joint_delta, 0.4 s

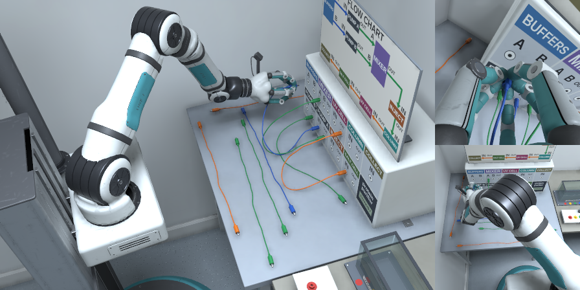R joints -41 51 102 56 -58 87, 694 321 164, 96 -9 -26, -17 -93 -33, 7, tips 0 -12 143, 12 -4 143, 6 9 143, -6 9 142, -11 -4 143. Torso joints 714. Camera 163 -771 1170, 16 68 -72, 94 -33 -10

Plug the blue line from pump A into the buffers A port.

R518522476452494495493t500509495i486505491m492487490r507490493l513504492
